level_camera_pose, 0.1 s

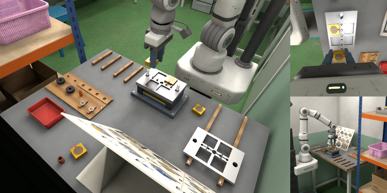R 63 392 532, 0 100 0, -55 0 -84, 38. Camera 545, 4 74 67, 100 -6 0
R516598383500600500445500416038

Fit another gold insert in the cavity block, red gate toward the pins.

R523601381501600500443500418000
